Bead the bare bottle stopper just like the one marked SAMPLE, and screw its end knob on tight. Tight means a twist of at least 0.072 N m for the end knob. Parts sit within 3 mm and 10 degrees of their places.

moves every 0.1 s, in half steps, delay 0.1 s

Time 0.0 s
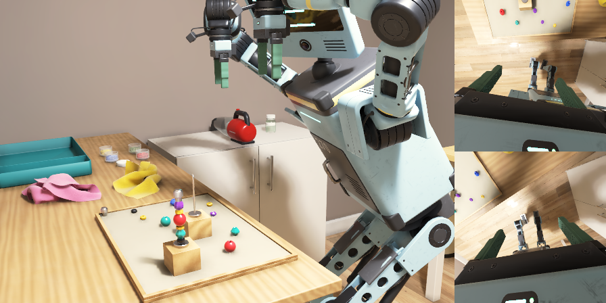C514 R496535590500600500483500599110e509507662 L524523511500600500483500599110e584491467

hold
B500501501
B501505503
B503509505
B505514508
B506518511
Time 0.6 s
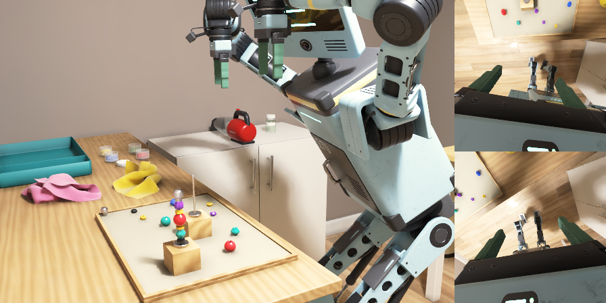C514 R496535586500600500482500598110e507507657 L525523507500600500482500598110e585491463

B506522514
B507526516
B509530518
B510532519
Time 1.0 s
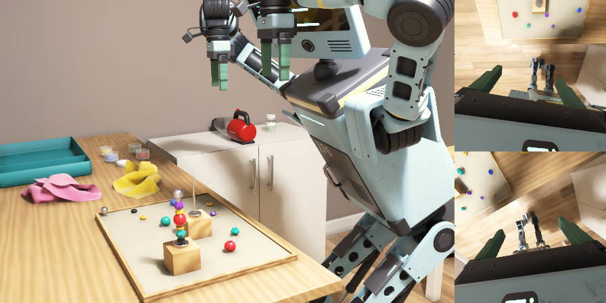C514 R495535571500600500478500597110e503507640 L527523493500600500477500597110e590491451

B510534521
B510535522
B510536522
B510537522
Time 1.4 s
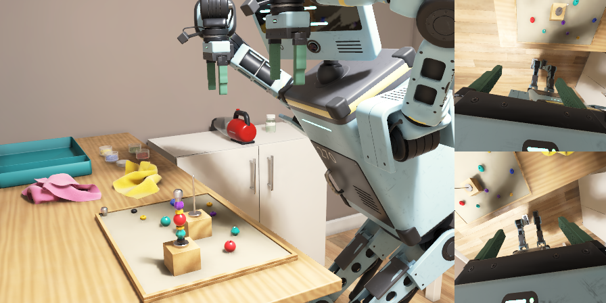C514 R494535548500600500471500596110e498507618 L532523472500600500471500596110e597491434

B511538523
B511537523
B510535522
B509534521
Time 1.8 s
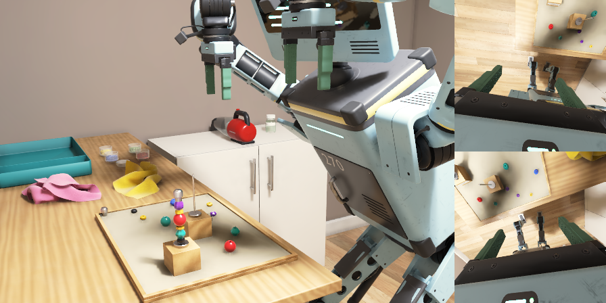C514 R496535523500600500465500594110e494507593 L538523450500600500465500594110e606491417

B509532519
B509528517
B508525516
B506522514
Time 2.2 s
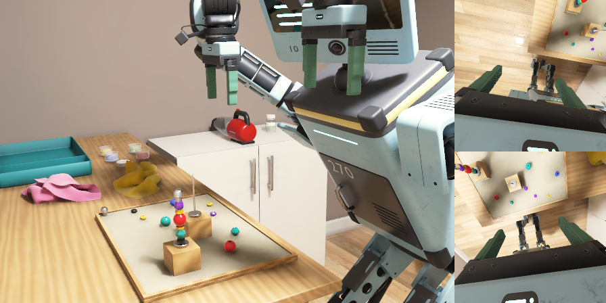C514 R498535503500600500459500591110e492507574 L545523433500600500459500591110e613491404

B505518511
B504513508
B503508505
B501504502
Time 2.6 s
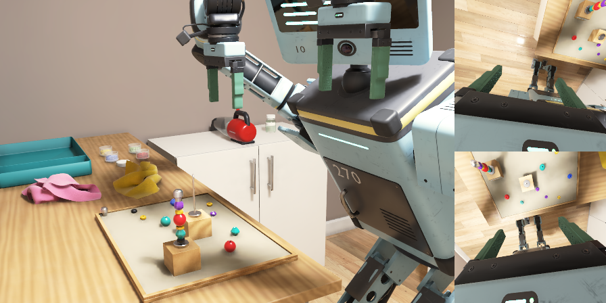C514 R500535492500600500457500590110e492507565 L549523424500600500456500590110e617491398

hold
hold
hold
hold
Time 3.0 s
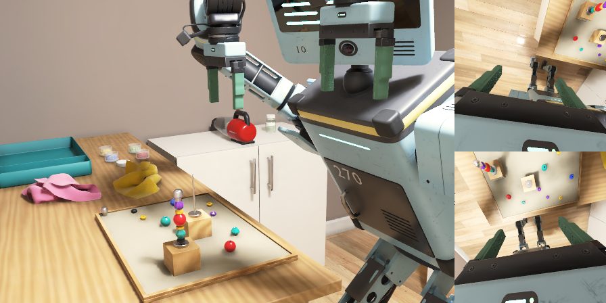C514 R500535492500600500457500590110e492507564 L549523424500600500456500590110e618491398

R484516506500500500460
R470532515500500500460
R450550525500500500460
R437562532500500500460
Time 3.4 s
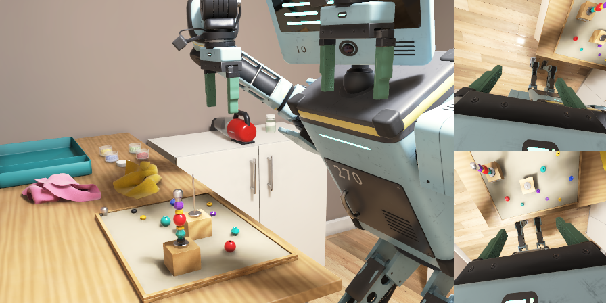C514 R495540494500600500456500590086e489512568 L549523423500600500456500590110e618491398

R431570534500500500460e478544541
R431572534500500500467e483542540
R430572536
R429572535
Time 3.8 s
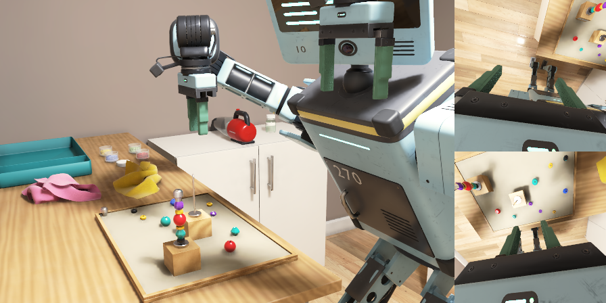C514 R480555501500600500456500590031e485522577 L549523423500600500456500590110e618491398

R429570535502500501500
R429570533
R431570534
R430572536e496532524
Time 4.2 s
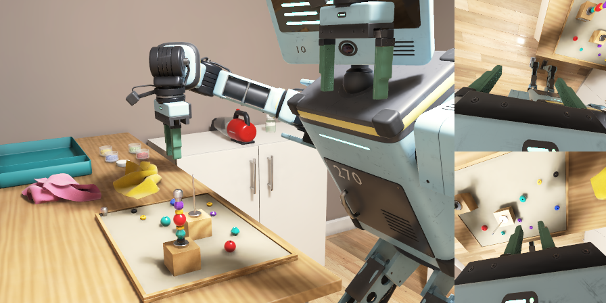C514 R464571509500600501456500590031e482532583 L549523423500600500456500590110e618491398

R431570534
R429570535
R432568532
R437564532
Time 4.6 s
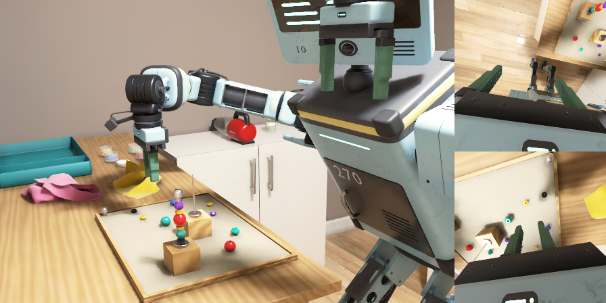C514 R449586516500600500456500590031e481539586 L549523423500600500456500590110e618491398

R452550525
R470532515
R484516506
hold
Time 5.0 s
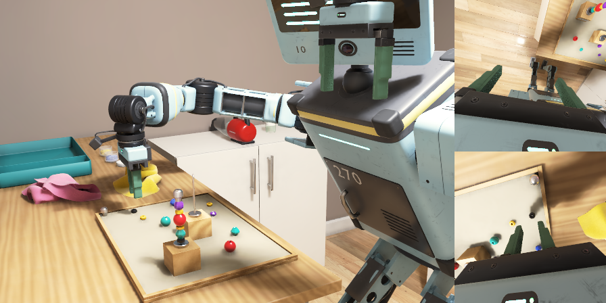C514 R440596521500600500457500590031e480544586 L549523423500600500456500590110e618491398

hold
hold
R497520501
R493540501
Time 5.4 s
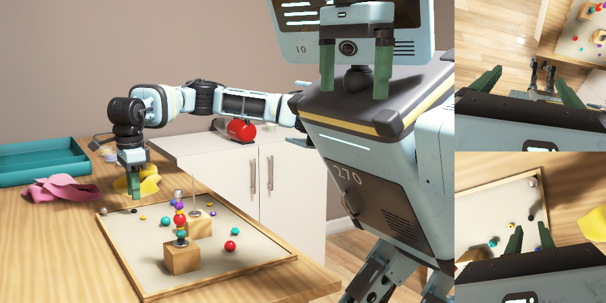C514 R439598521500600500456499590031e480544586 L549523423500600500456500590110e618491398

R493546501
R496538500
R500524500500502500500
R500512500
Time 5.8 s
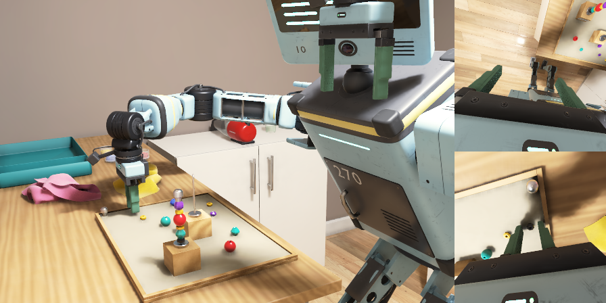C514 R438606521500600500457500590031e480548586 L549523423500600500456500590110e617491398

R500506500
hold
hold
hold
R500498500500500500477
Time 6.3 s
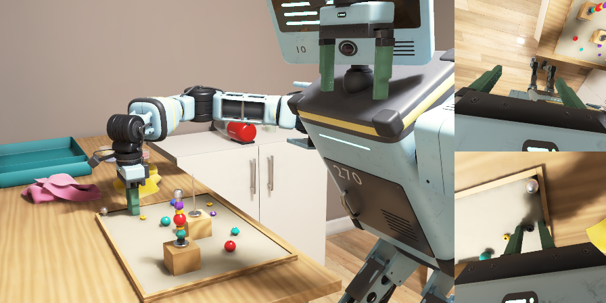C514 R438607521500600500457500590031e480548586 L549523423500600500456500590110e618491398

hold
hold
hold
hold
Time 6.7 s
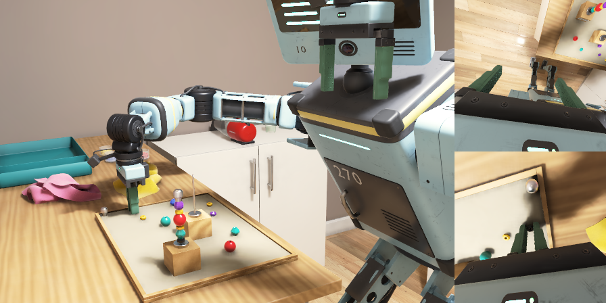C514 R438607521500600500457500590014e480548586 L549523423500600500456500590110e618491398

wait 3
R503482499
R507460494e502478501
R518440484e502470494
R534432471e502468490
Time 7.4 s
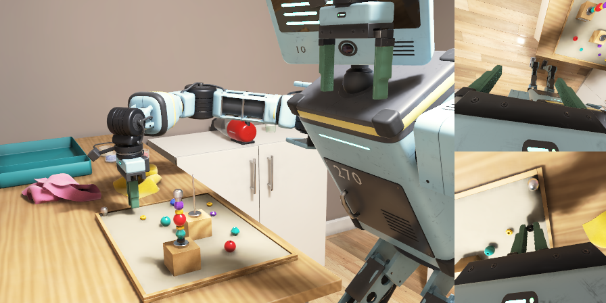C514 R440599520500600500457500590015e480544586 L549523423500600500456500590110e618491398

R548434458e503464484
R559444449
R565450445
R565448445
